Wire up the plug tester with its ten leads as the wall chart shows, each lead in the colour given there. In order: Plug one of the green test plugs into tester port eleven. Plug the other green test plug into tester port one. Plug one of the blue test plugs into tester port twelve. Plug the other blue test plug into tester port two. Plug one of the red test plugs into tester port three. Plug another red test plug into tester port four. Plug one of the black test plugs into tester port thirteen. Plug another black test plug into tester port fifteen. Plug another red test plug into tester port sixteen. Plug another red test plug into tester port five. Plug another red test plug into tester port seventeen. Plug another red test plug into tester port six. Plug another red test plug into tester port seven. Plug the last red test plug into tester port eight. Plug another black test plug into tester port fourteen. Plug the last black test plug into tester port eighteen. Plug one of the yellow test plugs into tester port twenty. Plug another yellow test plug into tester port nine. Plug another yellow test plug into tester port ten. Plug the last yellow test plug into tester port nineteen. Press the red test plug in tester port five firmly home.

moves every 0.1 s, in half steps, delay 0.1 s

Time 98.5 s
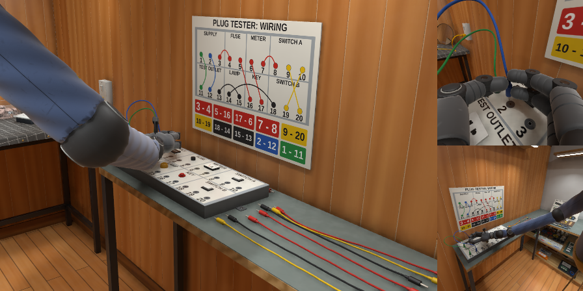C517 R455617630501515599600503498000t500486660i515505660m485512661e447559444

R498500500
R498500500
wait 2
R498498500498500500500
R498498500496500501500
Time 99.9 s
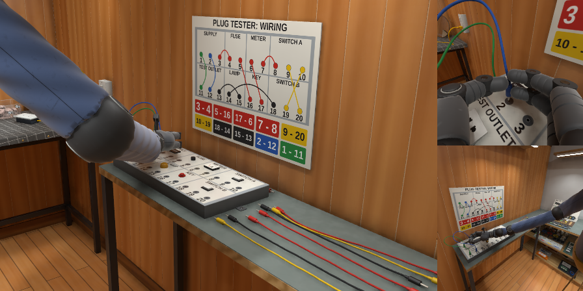C517 R456618630502524597600503497000t500486660i515505660m485512661e449557444

R499504506
R499504506
R497506505
R496504501
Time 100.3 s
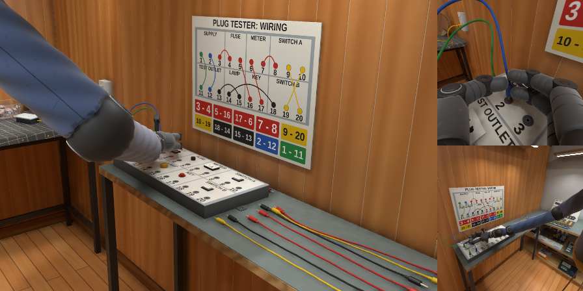C517 R456620631502524597600503497000t500486660i515505660m485512661e448558445

R498504498
R498506498
hold
Ri500498499
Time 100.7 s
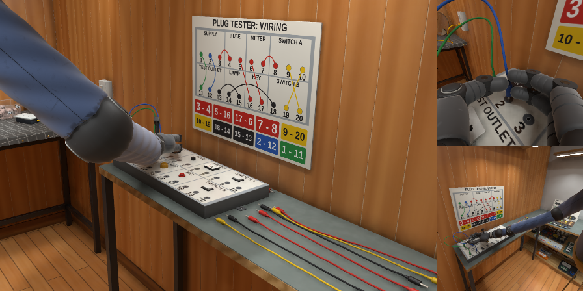C517 R456621631502524597600503497000t500486660i515505660m485512661e448558445

Ri500497499
Rt500506496m500494498
R498502500t500508495i500496498m500493497
R498506500t500511493i500493496m500490495
R498510500t500513492i500492495m500489494e499500506
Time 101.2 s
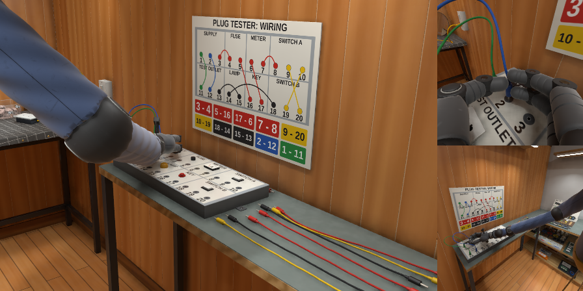C517 R456621631502524597600503497000t500486660i515504660m485512661e448558445

R498512500e499500506
R498512500e497502507
R498512498e495504505
R498516498e493506506
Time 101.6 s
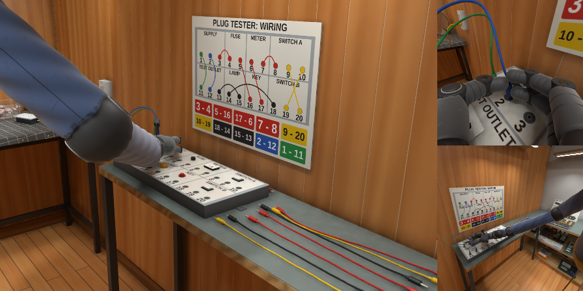C517 R456623631502524597600503497000t500486660i515503659m485512661e448558446

R498518498e493506506
R498520498e493506506
Re495506505
hold
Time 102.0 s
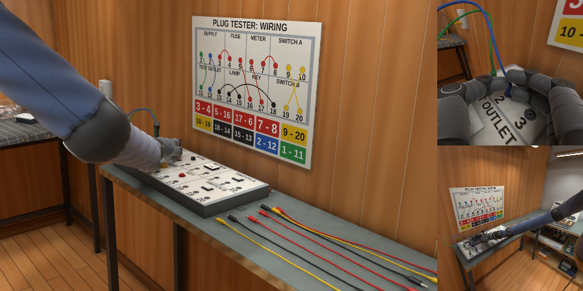C517 R456624631502524597600503497000t500486660i515503659m485512661e447559447

R496504499
R496498499
R498496498
hold
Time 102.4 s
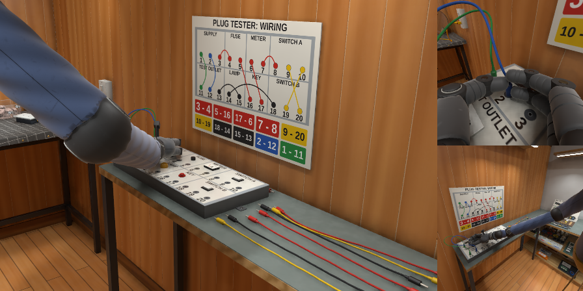C517 R456624631502524597600503497000t500486660i515503659m485512661e447559446

Rt500510494i500496498m500491496
Rt500507495i500498499m500493497
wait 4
Rt500506496i500500499m500495497
Rt500501497i500506500m500500498
